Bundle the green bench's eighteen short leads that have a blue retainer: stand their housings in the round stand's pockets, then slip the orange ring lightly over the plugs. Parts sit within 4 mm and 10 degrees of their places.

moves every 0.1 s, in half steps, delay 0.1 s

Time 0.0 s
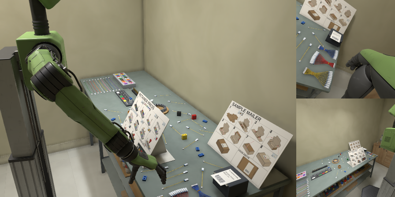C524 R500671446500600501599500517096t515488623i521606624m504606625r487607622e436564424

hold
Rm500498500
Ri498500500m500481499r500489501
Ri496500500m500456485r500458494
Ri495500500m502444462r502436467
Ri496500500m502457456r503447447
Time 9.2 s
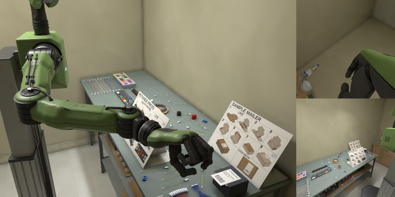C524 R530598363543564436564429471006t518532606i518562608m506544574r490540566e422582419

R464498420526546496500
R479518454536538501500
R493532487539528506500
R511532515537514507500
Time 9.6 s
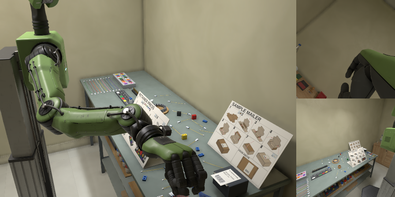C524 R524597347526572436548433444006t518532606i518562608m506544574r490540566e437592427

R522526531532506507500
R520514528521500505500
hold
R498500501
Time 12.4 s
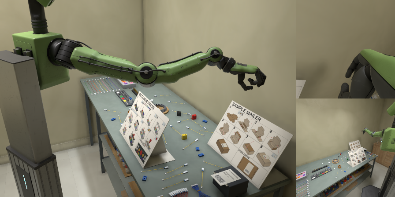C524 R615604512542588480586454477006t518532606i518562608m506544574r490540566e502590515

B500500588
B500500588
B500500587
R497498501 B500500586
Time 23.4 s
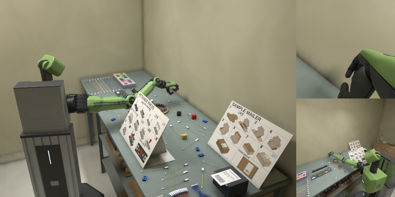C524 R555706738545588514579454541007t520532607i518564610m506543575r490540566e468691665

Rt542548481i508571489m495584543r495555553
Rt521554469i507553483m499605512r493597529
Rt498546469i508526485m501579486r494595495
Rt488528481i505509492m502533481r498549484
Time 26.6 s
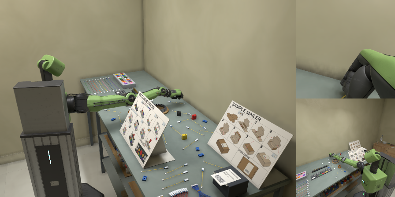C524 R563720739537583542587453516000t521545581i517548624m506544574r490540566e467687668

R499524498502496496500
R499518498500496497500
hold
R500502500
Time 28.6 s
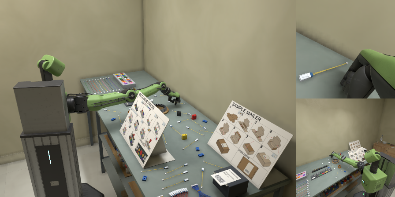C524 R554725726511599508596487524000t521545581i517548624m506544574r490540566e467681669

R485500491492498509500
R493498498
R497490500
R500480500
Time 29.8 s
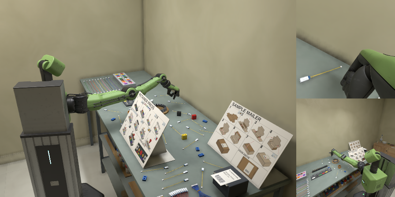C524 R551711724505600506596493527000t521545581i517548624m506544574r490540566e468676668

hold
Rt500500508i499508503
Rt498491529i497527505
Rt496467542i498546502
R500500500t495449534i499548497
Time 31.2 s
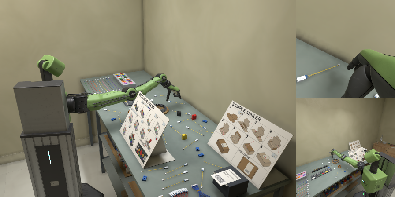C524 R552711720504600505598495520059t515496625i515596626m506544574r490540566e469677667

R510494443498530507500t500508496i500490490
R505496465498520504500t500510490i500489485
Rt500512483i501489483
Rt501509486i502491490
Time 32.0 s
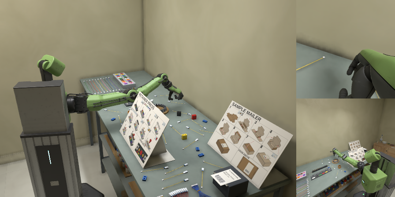C524 R553710711501600503600499503020t517522607i517569608m506544574r490540566e471679663

Rt499498500i500498499
R500500500500500500500t500502498i501492497m500500498r500501498
Rt500499500i500498500m500499500r500501500
Rt501502500r500500501
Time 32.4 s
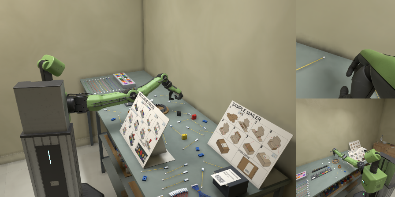C524 R553711711501600503600499503013t517526606i518564606m506544573r490541565e471679663

Rt501501500i500500501m500500501
Rt500507497i501493497m500500498r500500499
R502498506500496497500t500504500i500498500m500501500r499500500
R510494518501486489500t500505499i500496499m500500499r500500499
R518488532499476480500t500499502i499502502m500500501r500500501
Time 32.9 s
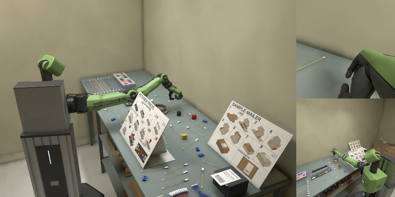C524 R554710711502600504600498504006t517531605i518560606m506543573r490541565e471679663

R523482543499470470500t500501500i500498500r501500500
R526478551499466464500t500499501i500502501m500500501
R525474555498464463500
R522470555497464461500
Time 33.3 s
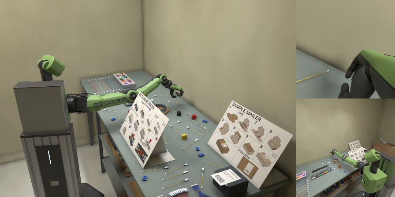C524 R559707720520598505595479524005t517532606i518561607m506543574r490540566e470680664

R517468556497466458500
R512470549497470461500
R509474539497476468500
R506480526499484477500
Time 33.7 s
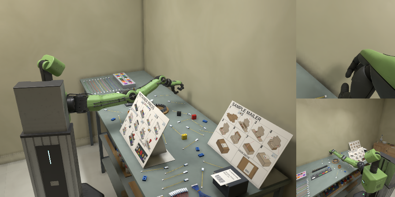C524 R564700731546588510576455547007t517531606i518562608m506543574r491540566e469682666

hold
R498496504500498497500
R498498501
hold
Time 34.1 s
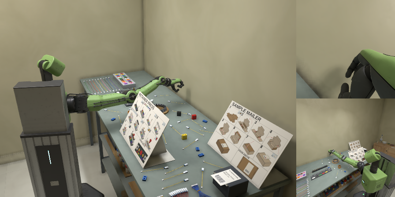C524 R565698735553583514567448553007t517531606i518562608m506543574r491540566e469682666

R500504500
R500518500e500516500
R500534500e500534500
R500542500e500544500
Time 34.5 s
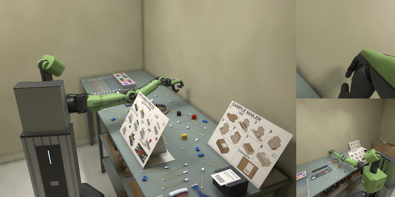C524 R565699735553583514567448553007t517531606i518562608m506543574r491540566e469683667

R500536500e500540500
R499524498e500528500
R499508498
hold
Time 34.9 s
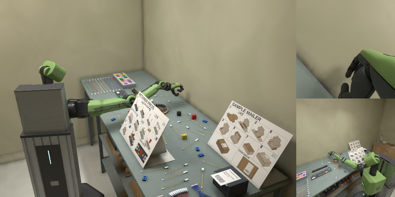C524 R565707735553583514567448553007t517531606i518562608m506543574r491540566e469691667

hold
hold
hold
Rt507504502i499505504m500500503r499500501
Rt531518501i497529510m499506525r499499513
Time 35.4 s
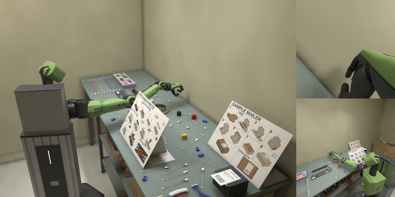C524 R565707735553583514568448553007t517531606i518562608m506543574r491540566e469691667

Rt545536492i503561503m497544550r497517543
Rt541550478i506566491m496596534r494565551
Rt516555467i509549483m495601505r493597524
Rt494543472i508525484m503570479r495590490
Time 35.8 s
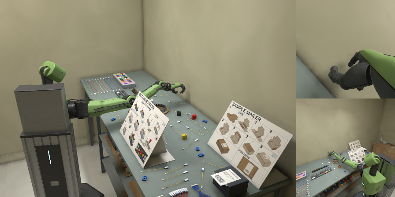C524 R565707735553583514568448553015t555553606i517605618m502561614r489544594e469691667

Rt490524480i504507494m503517489r499541484
Rt491507497i499493506m503510493r500510492
Rt497489508i492466523m501483505r501484510
Rt492474515i490436527m501433499r503438514
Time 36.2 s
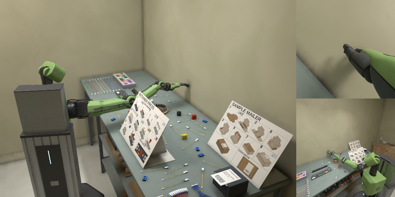C524 R564707735554583514568448552019t559603572i526640601m503634618r483639604e469692666

Rt481460512i493425517m502414470r506407484
Rt468454500i498441504m503430454r506420458
Rt473467495m502471461r504461449
Rt481478494i501488497m501494484
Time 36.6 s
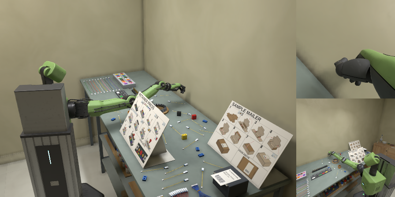C524 R565707735553583514568448552000t541567587i516562628m505550595r489548596e469692666

Ri501496499
Rt496496498i500497499m500500495r500500497
Rt498498499i501496499
Rt499499499i501496499r500500499
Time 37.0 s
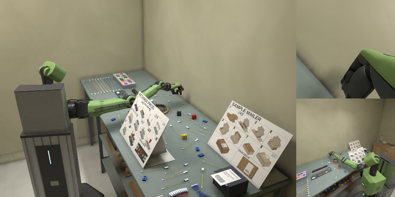C524 R565707735553583514568448553000t522545581i517551625m506544578r490540567e469691667

Ri501496499
Ri500499500
Ri499501500
hold
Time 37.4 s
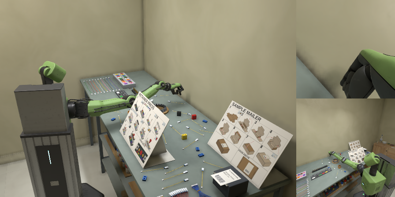C524 R565707735553583514568448553000t521544580i518547624m506544575r490540566e469691667

Ri500501500
R498504501508504506500
R497512505517508512500i500502501
R496520508528514518500
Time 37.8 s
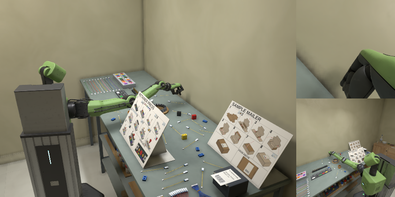C524 R565707735552584515569448551000t521544580i518546624m506544575r490540566e469691667

R496524511535518523500
R496526511540520527500e497500505
R495526512540520527500
R496538508531516521500
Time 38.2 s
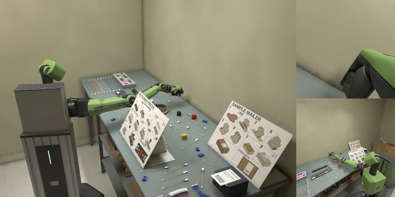C524 R563712738541586530582451529000t521544580i518548624m506544575r490540566e468690667

R499544506517510512500
R498544501508504504500e497514503
R500534500
R500522500
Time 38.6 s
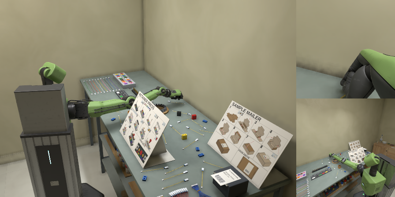C524 R563721739535584541589456515000t521544580i518548625m506544575r490540566e468694668

R497520500499498498500e500508503
hold
R499500498
hold
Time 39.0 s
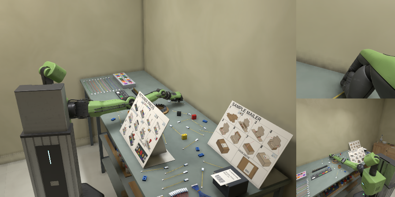C524 R563725739535584541588456516000t521544580i518548625m506544575r490540566e467694668

hold
R499500496497502503500
R498496488494504508500
R496496485492504509500
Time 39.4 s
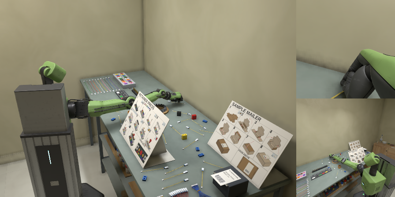C524 R563725739535585540589456516000t521544580i518548625m506544575r490540566e467695668

R496498485490504510500
R492498481487504513500
R490496475484504516500
R487496475484504516500
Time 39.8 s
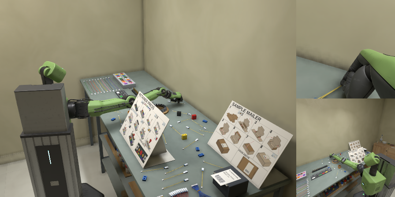C524 R561725735529590533592465516000t521544580i518548625m506544575r490540566e468692668

R485498476484502516500
R482498478484500516500
R479498478484500516500
R478498479484500516500
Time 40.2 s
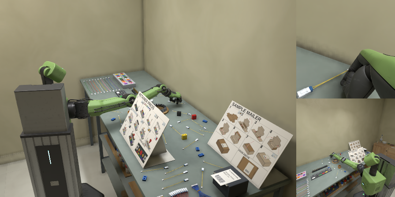C524 R558725730518596521596478518000t521544580i518548625m506544575r490540566e468689668

R476498481487498516500
R476498483487496516500
R476498486489496515500
R484500493
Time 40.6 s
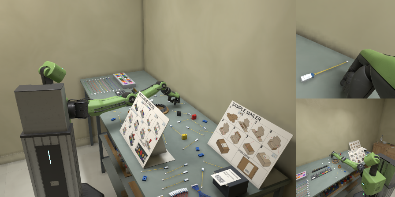C524 R553725725507599511597491520000t521544580i518548625m506544575r490540566e468687668

R493498498497500503500
R497490500500500500500
R499480498
R499466498503498500500
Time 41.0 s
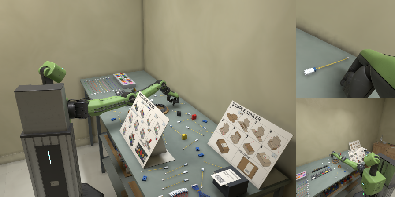C524 R551724724503600508598495521000t521544580i518548625m506544575r490540566e468687668

R500456500504498499500
R500448500504496499500
R499448498503496497500
R499466498503498497500
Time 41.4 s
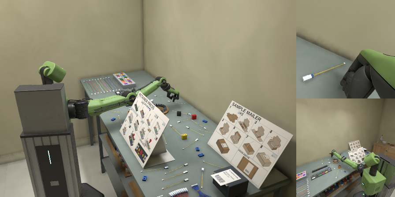C524 R551715724503599511597494523000t521544580i518548625m506544575r490540566e469684668

R500488500
hold
hold
hold
Rt500500508i499509502
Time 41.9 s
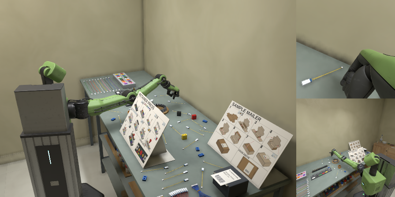C524 R551711724504599512597493524000t521544580i518548625m506544575r490540566e469683667

Rt498492529i497528504
Rt496468543i497545502
Rt495449535i498546499
Rt497453517i500537495
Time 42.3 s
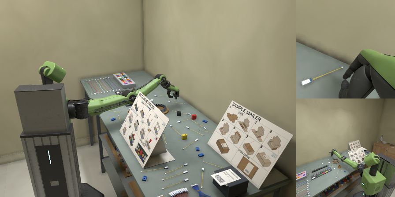C524 R551711724504599512597493524016t518529616i515577629m506544575r490540566e469683667

Rt498470501
Rt499488498
hold
Rt500498499
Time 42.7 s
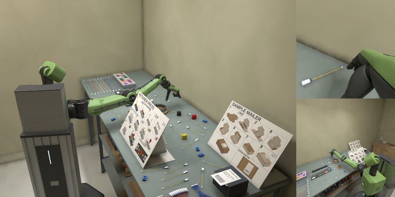C524 R551711724504599512597493524068t515489623i515601625m506544575r490540566e469683667

hold
R499498496498502501500t500503501i500497500
R501498476493510501500t500512501i500489500
R503498453487518500500t500516500
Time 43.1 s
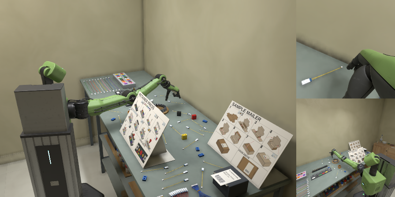C524 R550711723504599511597493523067t515489623i515598626m506544575r490540566e469684667

R501496442486522499500t500513498
R497494446486522499500t500509493i500493489
R496494467492514499500t500511487i500489482
R497498487t501511485i501489484
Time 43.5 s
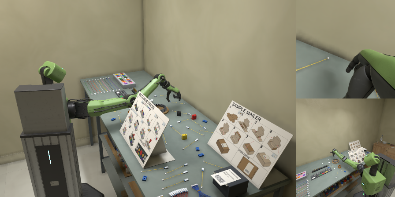C524 R551710712506600501599494508043t516507620i515585621m506544575r490540566e471689663

Rt501512488i501491490
Rt501512494i501490498
Ri501489500
Ri500499500
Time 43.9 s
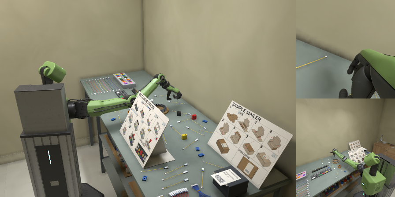C524 R551710711506600500600494508024t517520607i516574607m506544575r490540566e472689662

Rt500506498i501495497m500500498r500500498
Rt500501500i500497500m500500499r500501500
Rt500501500i500496500r500501500
Rt501505498i502490497m500500498r500500499
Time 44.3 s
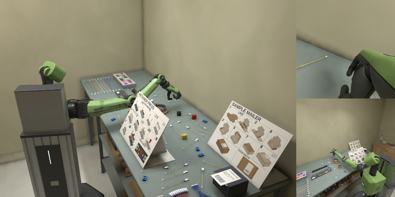C524 R551710711506600500600494508013t517527606i517566607m506544573r490540565e472689662

Rt500502500i500499500m500500501r500499500
Rt501506498i501494498m500500499r500500499 B501500500
Rt500499501i499504502m500500502r500500501 B510500501
B525500503
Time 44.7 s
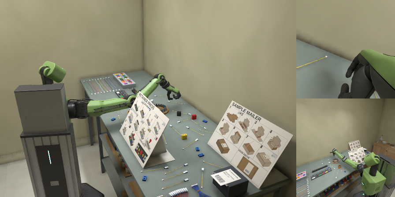C524 R551710711506600500600494508008t517530605i518562606m506543573r490540565e472689663

B539500504
B543500505
B538500504
B524500503
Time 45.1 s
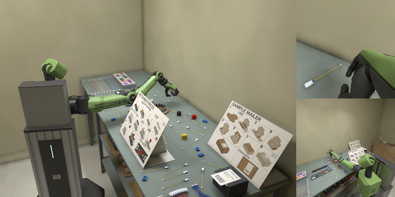C524 R547710730506600500599494509010t517529606i518565607m506543574r490540566e469689677

R501496494
hold
hold
hold
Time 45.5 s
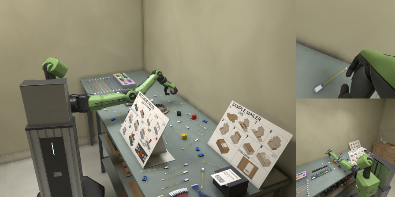C524 R547710734506600501599494509010t517529606i518565607m506543574r490540566e468689684

hold
hold
hold
Rt503501501i500502501m500500501
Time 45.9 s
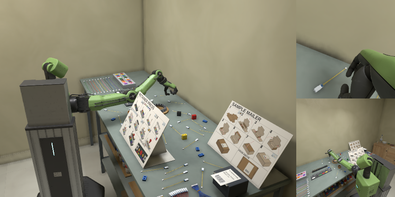C524 R547710734506600501599494509010t517529606i518565607m506543574r490540566e468689684

Rt522512503i498517509m500501513r500499505
Rt541530497i498546508m498522542r499506530
Rt545547484i506567494m497573547r495544553
Rt527556471i509556486m498603517r494589538
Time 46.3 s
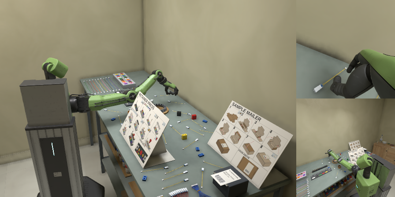C524 R547710734506600500599494509012t547546609i515594618m505550603r489540583e468689684

Rt501550468i509534481r494595505
Rt488533477i506512490m501542481
Rt494512488i502500500m501514489r499523485
Rt497495504i495479517m500488509r500503498
